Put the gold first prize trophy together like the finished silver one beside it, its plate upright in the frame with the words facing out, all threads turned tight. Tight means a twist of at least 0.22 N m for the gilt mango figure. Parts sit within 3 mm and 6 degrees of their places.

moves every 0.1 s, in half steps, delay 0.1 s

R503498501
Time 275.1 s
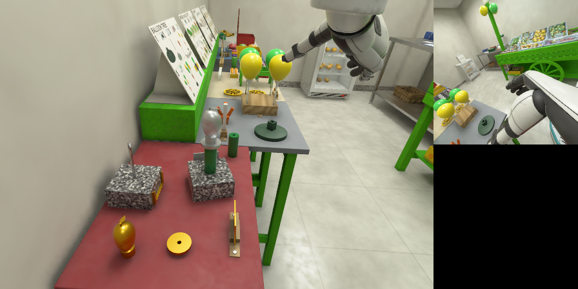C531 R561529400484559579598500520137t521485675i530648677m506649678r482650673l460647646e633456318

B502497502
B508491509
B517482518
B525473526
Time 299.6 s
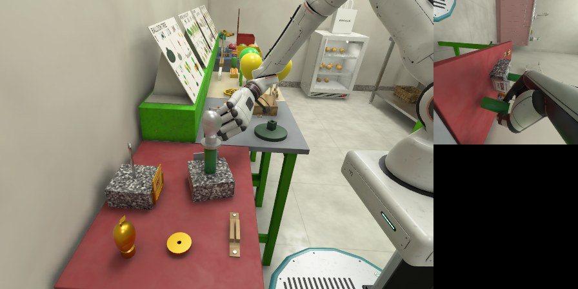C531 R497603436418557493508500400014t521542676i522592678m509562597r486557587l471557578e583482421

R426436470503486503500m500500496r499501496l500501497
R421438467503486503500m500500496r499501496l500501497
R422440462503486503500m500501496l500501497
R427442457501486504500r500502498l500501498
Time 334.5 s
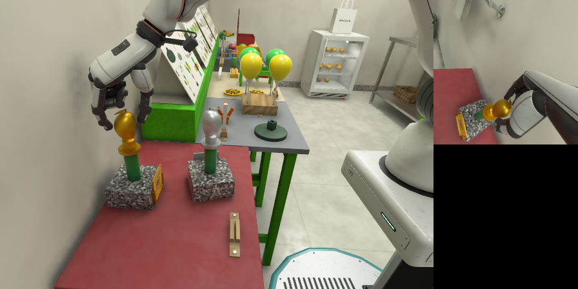C531 R447568386492599513418501443035t521527676i521606678m509561605r486557594l469555584e572468378

R503500503498424499500
R503502503497422497500
R503502503497428497500
R504500501499436496500
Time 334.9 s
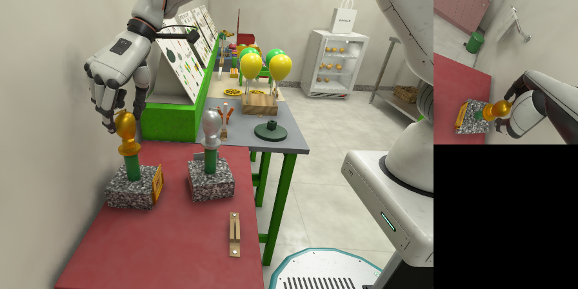C531 R447568387486599507460501409035t521527676i521606678m509561605r486557594l469555584e561478385

R504500501499442496500
R502500501499450496500
R502502501499458496500
R504502499499474496500
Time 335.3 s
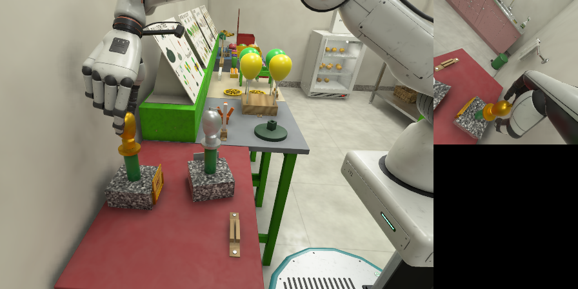C531 R447568387484599500503500400035t521527676i521606678m509561605r486557594l469555584e549494389

R503502497
hold
R504498499499500498500
hold
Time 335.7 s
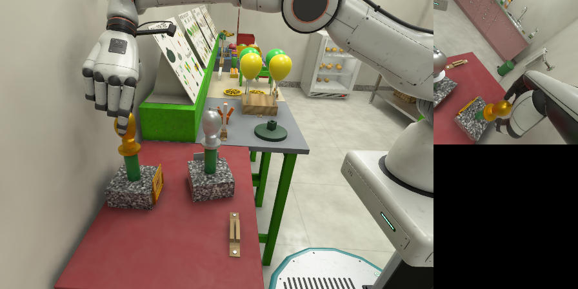C531 R447568387486599498515500401035t521527676i521606678m509561605r486557594l469555584e545502390

hold
Rt500502500i500497500
Rt500505500i500494500
Ri500494500
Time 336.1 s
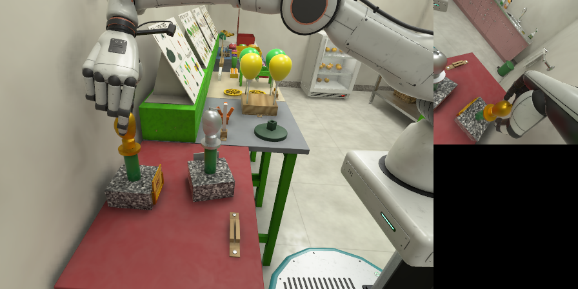C531 R447568387486599498515500401033t521529676i522604678m509561605r486557594l469555584e545502390

Rt500504500i499494499
R502498499500502500500t500504500i499494499
R502498499500506500500i500494500
R502498499500520500500t500504500i500501500
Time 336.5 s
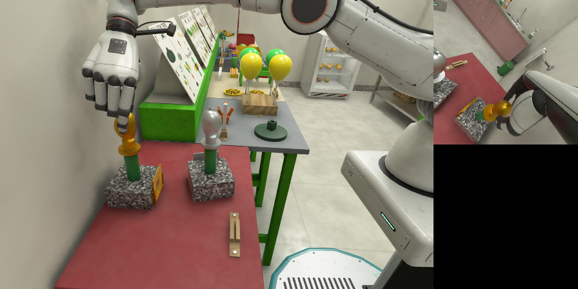C531 R447568387487599498514500401025t521534676i521598678m509561605r486557594l469555584e545502390

R502500499501536502500t500504500i500501500
R502500499501548502500t500502499i500495499
R501498498501556502500t501508498i501486497m500500497r500500497l501500498
R501500498501564502500t502514497i502480496m500499495r500500496l501501496
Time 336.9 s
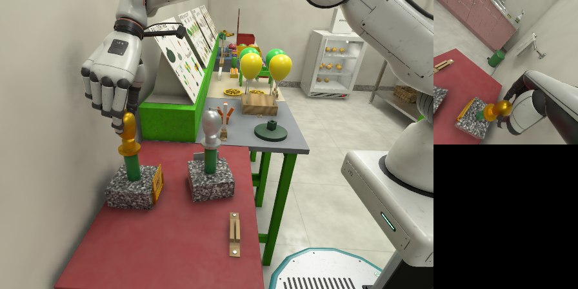C531 R447569387488599502485500401023t521536676i521598678m509562605r486557594l469555584e551491388

R502500499499570504500t502517496i503479495r500500496
R504500499499574504500i503481495m500500495r500500496l501501496
R504500499501578504500m500500495r500500496l501501497
R502500499501572504500m500500496r500501496l501501497
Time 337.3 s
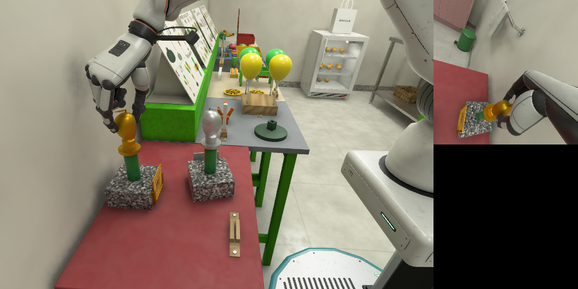C531 R447569386491599508436500423021t521537676i522596678m509561599r486557588l470557579e564475383

R502500499501562504500m500500496r500501496l500501497
R502500499502556501500m500500496r500501496l500501497
R502500499502550501500m500500496r499501496l500501497
R502500499502544501500m500501497r499501497l500501497
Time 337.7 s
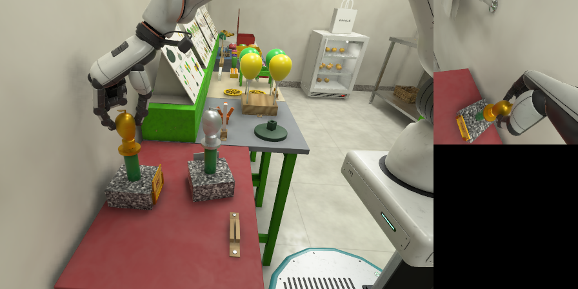C531 R446569387496599512408501460021t522537676i522596678m509561593r486558583l470558575e572467377

R502500499502540501500
R502500499502538501500m500502498r500502498l500501499
R502500499501538502500
R502500499501538502500
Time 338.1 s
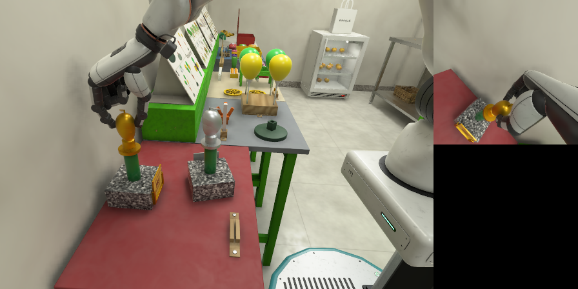C531 R447569387499599513400500490022t522537676i522596678m509563590r486560580l469560573e575465373

R501500498502538499500
R501500498502540499500
R501500498502544499500
R502500499502550499500
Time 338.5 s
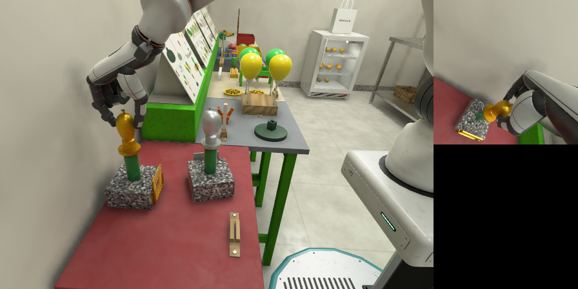C531 R447569387503599512402500520022t521537676i522596678m509563590r486560580l469560572e575465370

R500500500502562499500
R500500500502576499500
R500500500502586499500
R499500502503586497500
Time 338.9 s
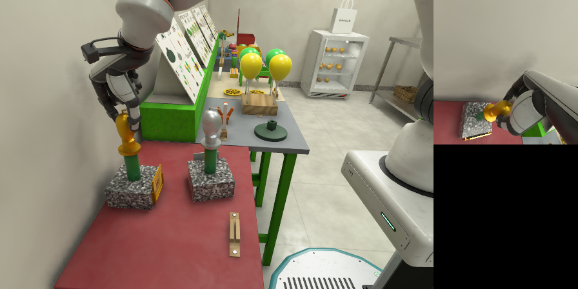C531 R447569387508599509424501565022t521537676i522596678m509563590r486560580l469560572e570469366

R501500502503576497500
R500500500501546498500
hold
hold
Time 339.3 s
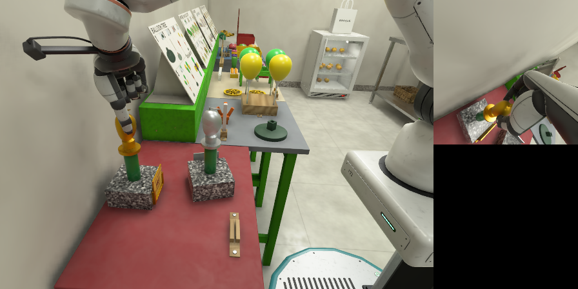C531 R446569387512599505460501592022t520536676i522596678m509563590r486560580l469560572e558479362

Ri502482496m500501499r499501499
R502496499t501508498i501491498r500501500
R502494499t500499500i501500500m500499500r500499500
R502494499500496500500i501501500m500499501r500499500
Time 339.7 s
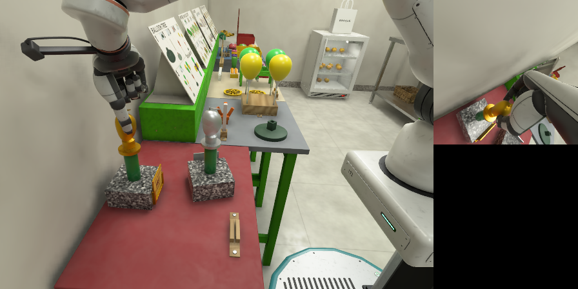C531 R447569387513599505460500592023t521536676i521597678m509564589r486561580l469560572e557479362

R504494499500486500500t500498500i500501500
R504496499500458500500t500498500i500502500
R504498499501432502500t500497500i500503500
R506498500501424502500t501494500i500506500m500499506r500499502l500500503
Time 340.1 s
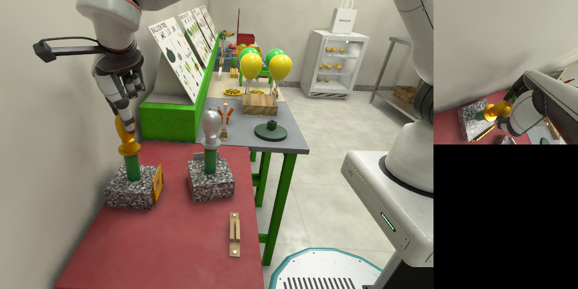C531 R446568387512599508440501580026t520534676i522599678m509563590r486560580l469560572e561476362

R506496498499422502500m500498510r500498509l501497507
R504498499499426502500m500498510r500500507l502495506
R504498501499438502500m500500508r500499504l501497506
R505496503499450502500m500501505r500500503l500500504
